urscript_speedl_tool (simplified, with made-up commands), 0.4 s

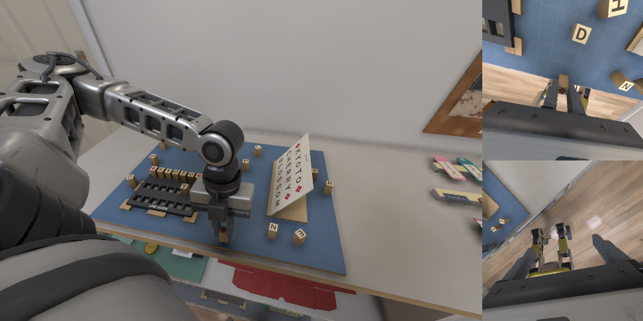R 286 168 11, 0 100 0, 80 0 -60, 110. L -37 376 210, -3 99 -17, 98 0 -17, 17. Base. Head 37 40. Camera 431, 0 65 76, 100 0 0

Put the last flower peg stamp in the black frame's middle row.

right: speedl(in_tool([0.000, 0.000, 0.000, 0.00, 0.00, 0.00]), a=5)
right: rq_move(0)
left: speedl(in_tool([-0.005, -0.013, -0.098, -0.03, 0.00, -0.18]), a=5)
left: rq_move(255)
set_base([0.000, 0.000, 0.000])
set_head([0.00, 0.00])
